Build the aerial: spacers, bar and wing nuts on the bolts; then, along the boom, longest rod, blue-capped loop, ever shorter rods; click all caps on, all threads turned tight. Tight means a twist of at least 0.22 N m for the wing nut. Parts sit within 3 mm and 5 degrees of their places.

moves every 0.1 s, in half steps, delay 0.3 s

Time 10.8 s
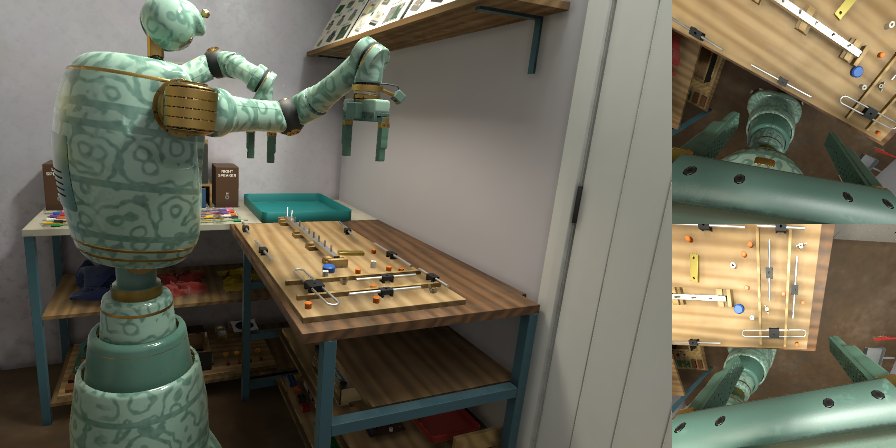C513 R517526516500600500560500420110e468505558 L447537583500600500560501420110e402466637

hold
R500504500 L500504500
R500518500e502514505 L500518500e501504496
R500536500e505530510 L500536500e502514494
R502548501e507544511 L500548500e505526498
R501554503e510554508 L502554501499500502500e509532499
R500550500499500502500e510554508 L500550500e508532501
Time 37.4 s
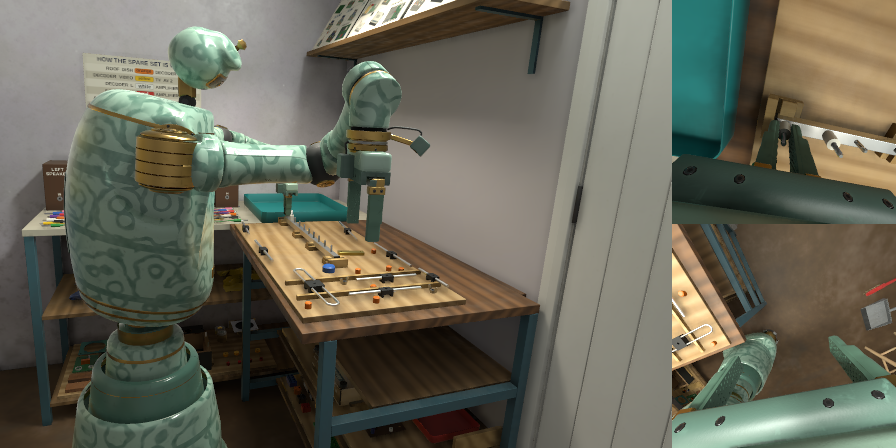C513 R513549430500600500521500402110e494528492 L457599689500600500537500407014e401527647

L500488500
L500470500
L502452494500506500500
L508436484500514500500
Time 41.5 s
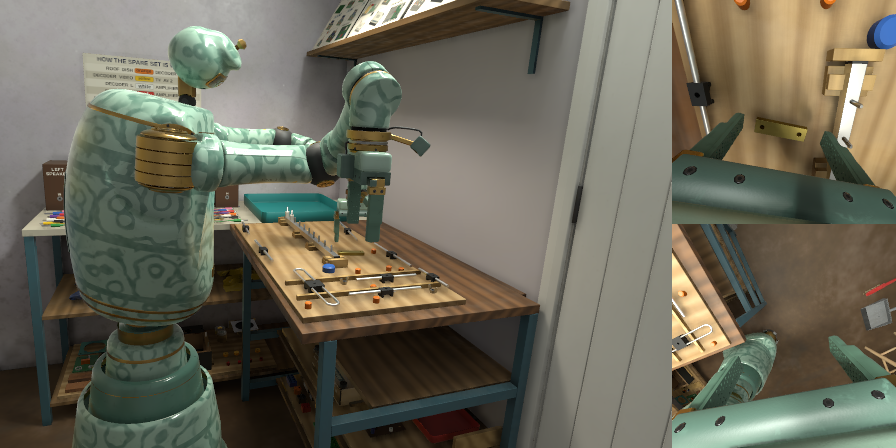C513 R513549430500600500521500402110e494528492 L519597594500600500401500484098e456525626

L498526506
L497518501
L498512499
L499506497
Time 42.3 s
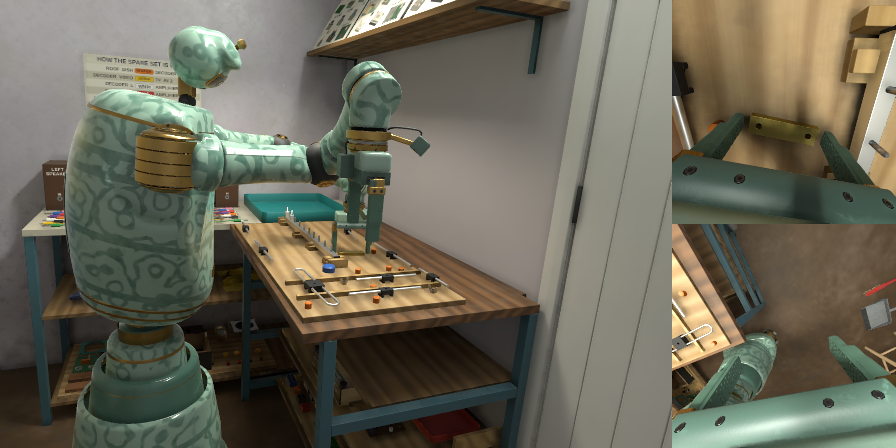C513 R513549430500600500521500402110e494528492 L518608599500600500402500483098e455531627

L498498499500500500460
L498498499500500500460
L498498499500500500460
L498498499500500500490
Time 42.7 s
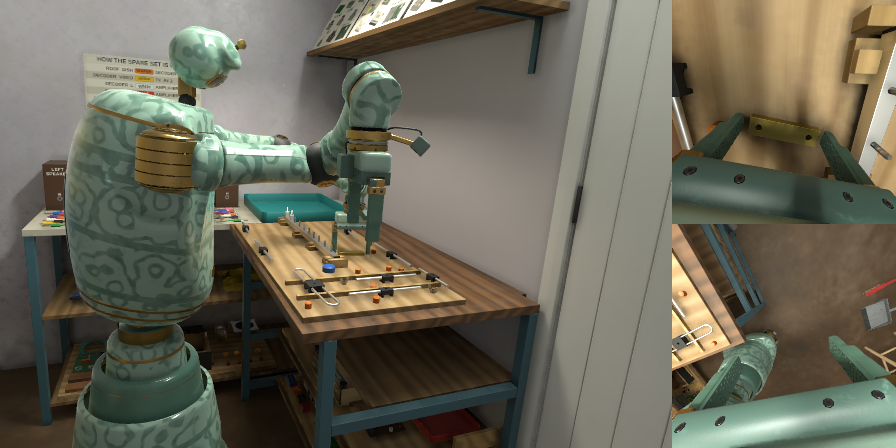C513 R513549430500600500521500402110e494528492 L518608599500600500402500483098e455531626

L500498500500500500490
L500498500500500500490
hold
hold
hold
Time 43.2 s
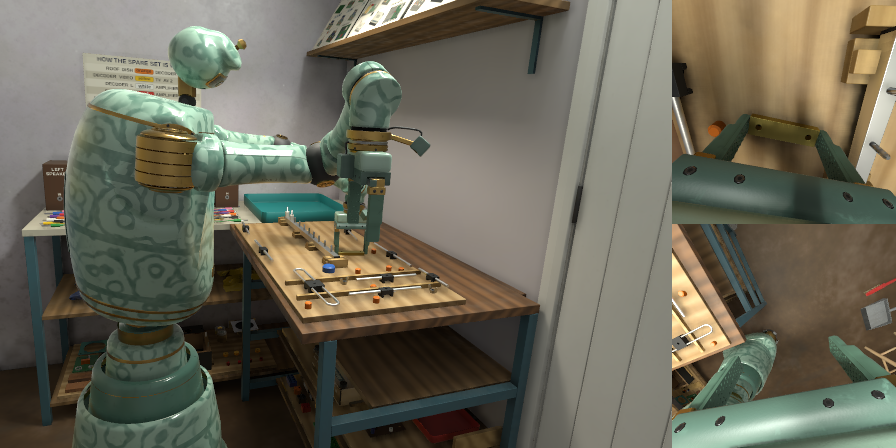C513 R513549430500600500521500402110e494528492 L518608599500600500402500483083e455531627

hold
L497480501500498500500e501482503
L497460503500494500500
L490442515500482500500
L480434529500468500500
L467444547500460500500
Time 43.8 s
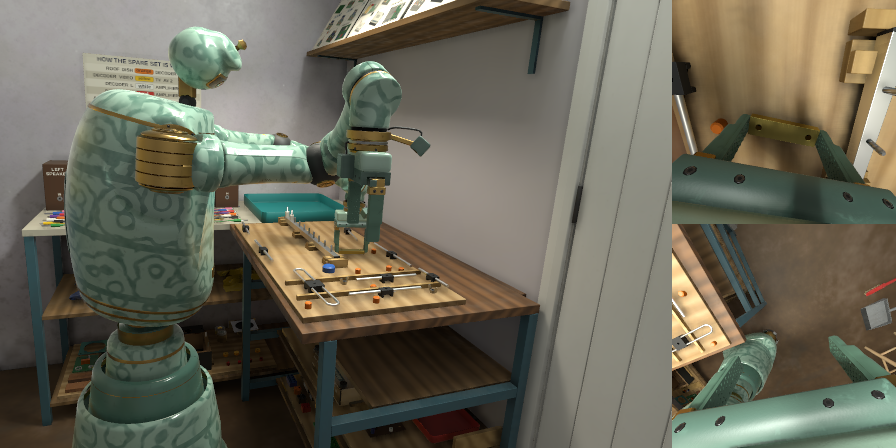C513 R513549430500600500521500402110e494528492 L518606600500600500402500482083e455530627

L457462563499458502500
L453476572499456502500
L453482574501456503500
L451482573502458501500
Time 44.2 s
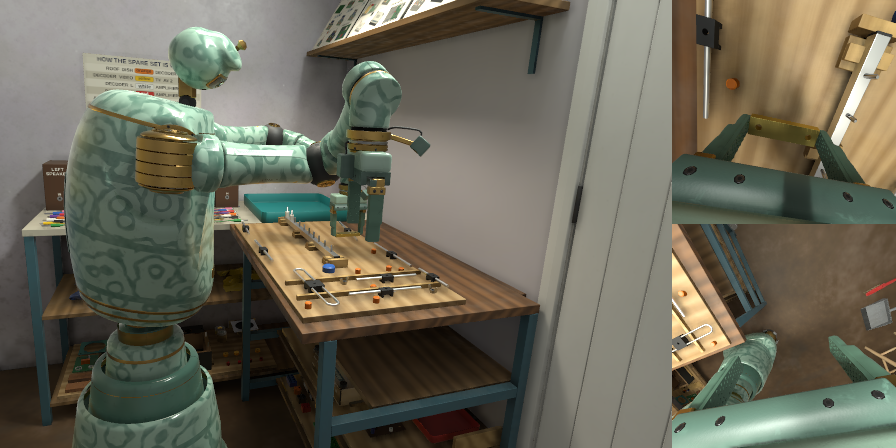C513 R513549430500600500521500402110e494528492 L513594607500600500409500459083e448523632

L451482571500458500500
L451482573500458500500
L451484573499458502500e441492520
L453484572500458500500
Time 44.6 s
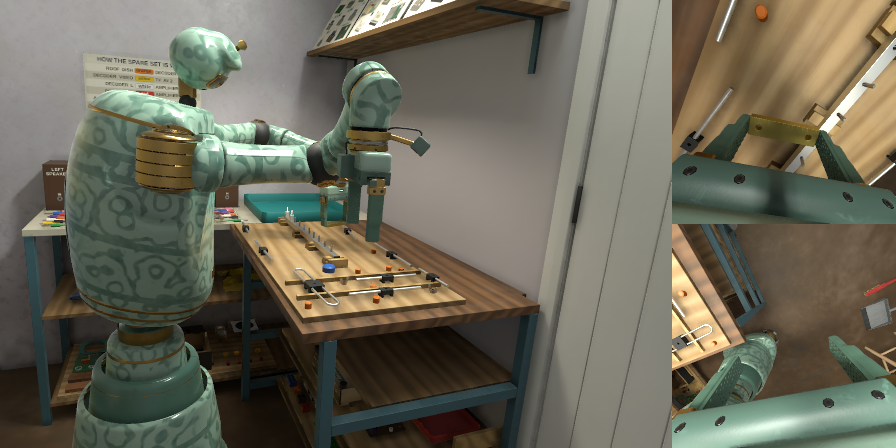C513 R513549430500600500521500402110e494528492 L502590623500600500427500432083e435520640

L453484572502458501500
L451484573501458503500
L451482573500458500500
L453482572500458500500
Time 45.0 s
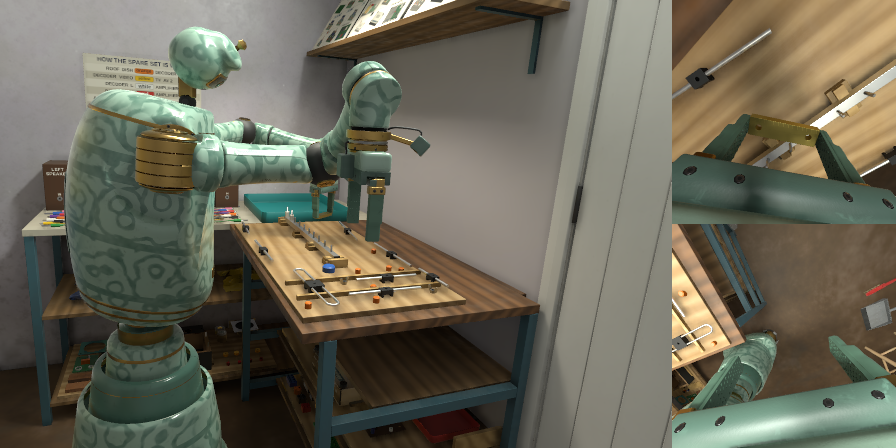C513 R513549430500600500521500402110e494528492 L493587637500600499449500414083e422520644

L453484572502458501500
L451490571502458501500
L451494573500458500500
L451500573500458500500
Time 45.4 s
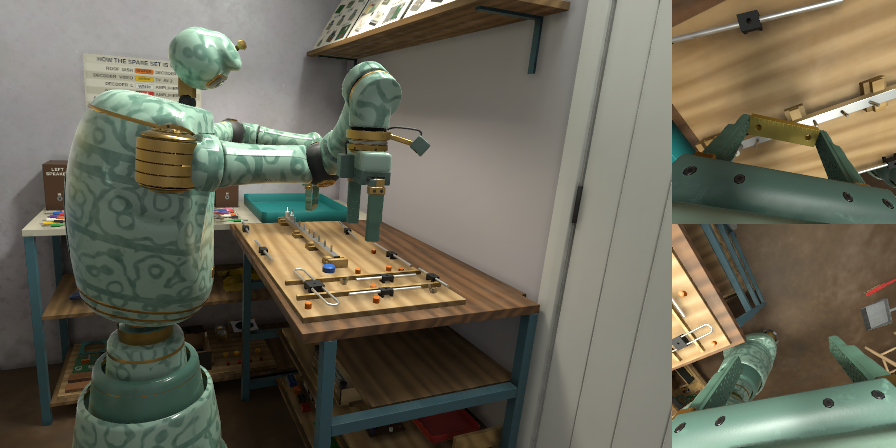C513 R513549430500600500521500402110e494528492 L482583655500600499482499402083e411521647

L453506572502458501500
L458510565502462501500
L462512556502468501500
L470512544502476501500
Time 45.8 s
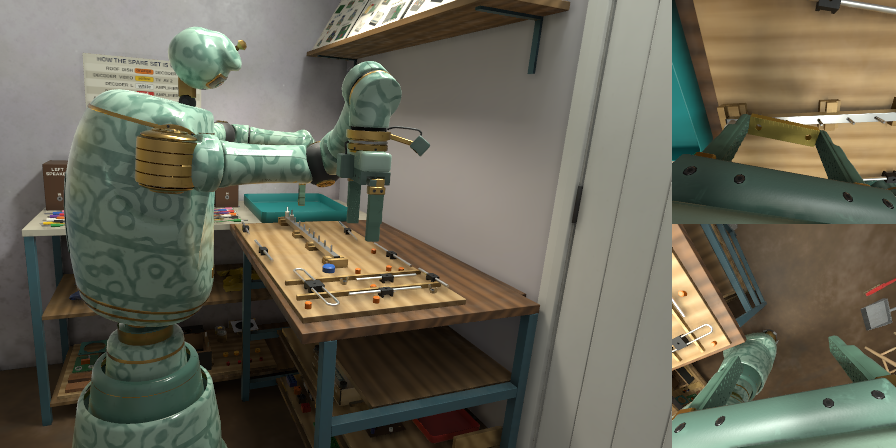C513 R513549430500600500521500402110e494528492 L471583670500600499515499401083e403523647

L478510530500484500500
L490504515
hold
hold
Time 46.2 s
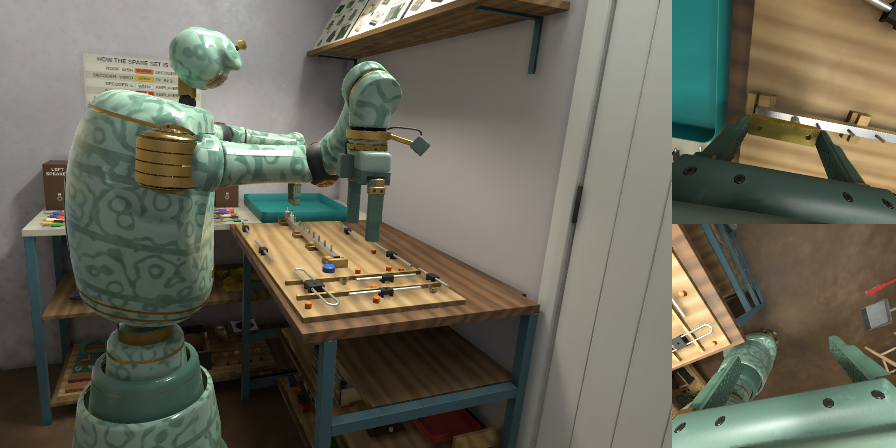C513 R513549430500600500521500402110e494528492 L464586682500600500536500407083e400524647

L499498497
hold
L496502499
L493504495
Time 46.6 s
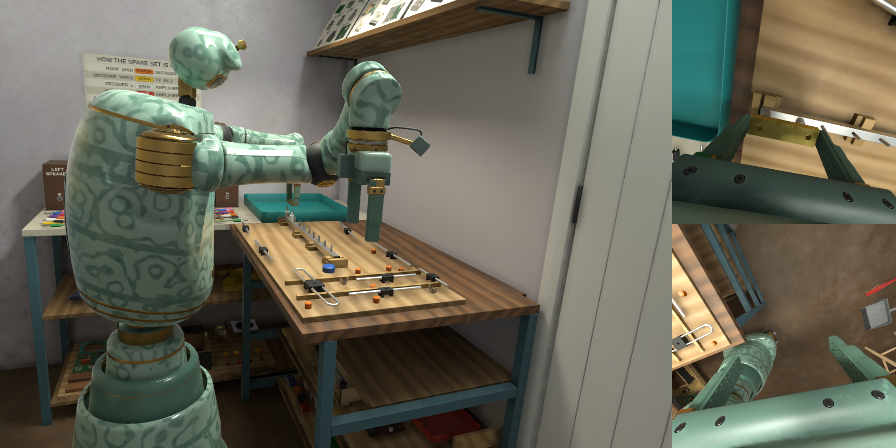C513 R513549430500600500521500402110e494528492 L463586683500600500537500407083e400525647

L491504495
L491504495
L491506495
L493506497
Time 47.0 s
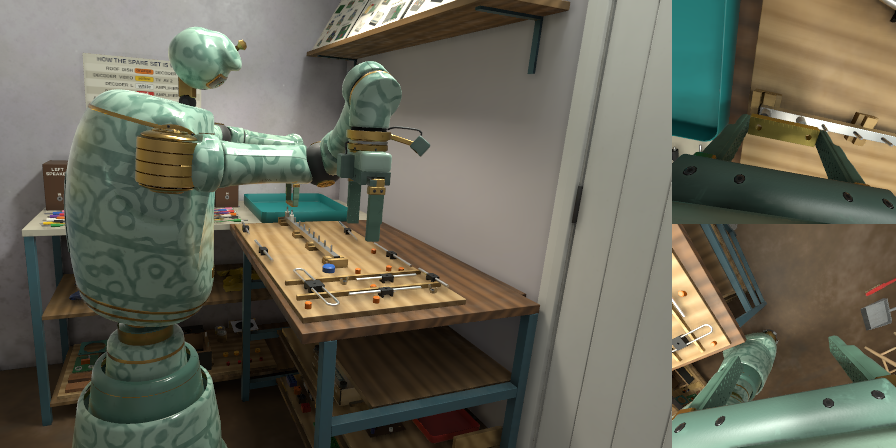C513 R513549430500600500521500402110e494528492 L462587683500600500537500407083e399525647

L496506499
L498508499
L499510497
L499508497
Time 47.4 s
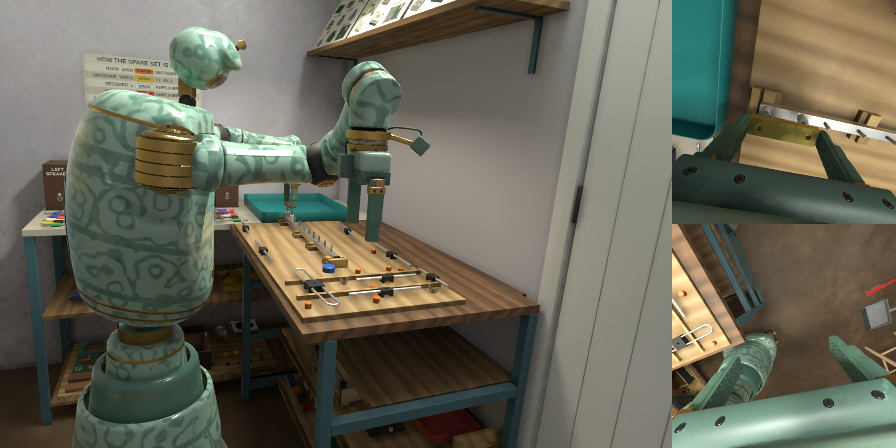C513 R513549430500600500521500402110e494528492 L461589682500600500537500407083e398526647

L500508500
L498508499
L498508499
L498510499
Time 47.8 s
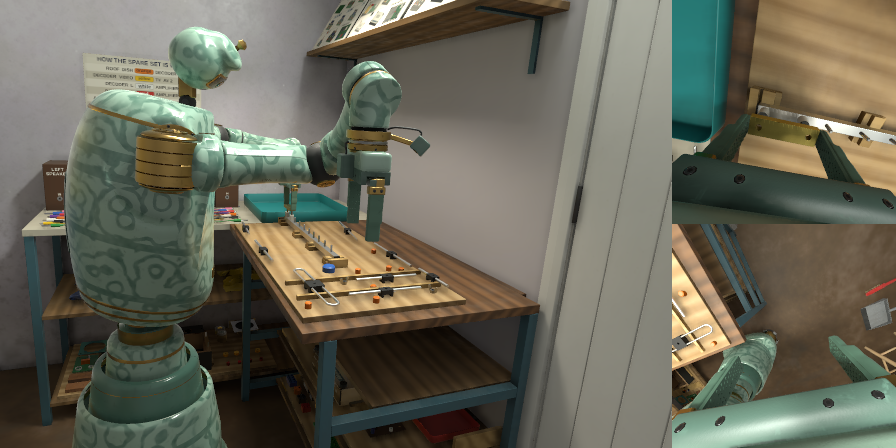C513 R513549430500600500521500402110e494528492 L460591681500600500537500407083e398526647

L500510500
L500508500
L498508499
L498508499
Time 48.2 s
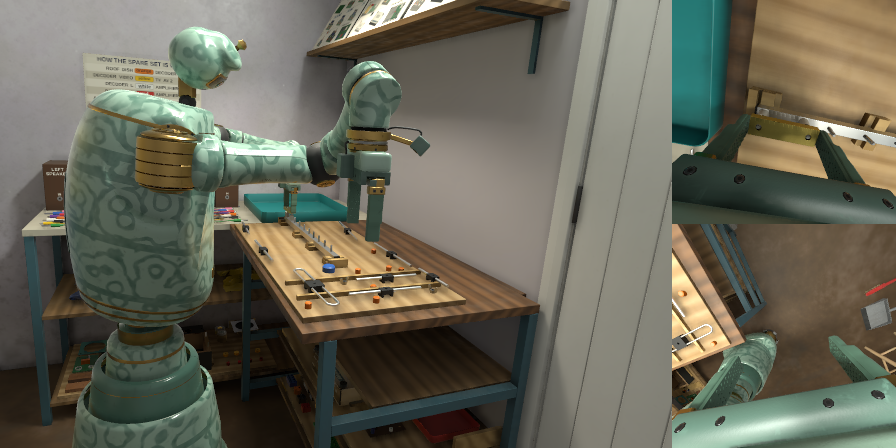C513 R513549430500600500521500402110e494528492 L460594682500600500537500407083e398526647

L498504499
hold
hold
L498502499500500500510
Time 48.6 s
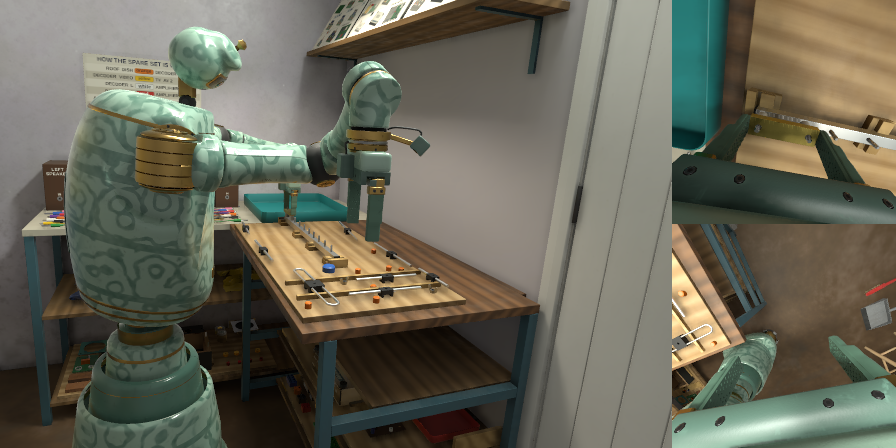C513 R513549430500600500521500402110e494528492 L461595682500600500537500407083e398526647

hold
hold
hold
L500490500
L500478500
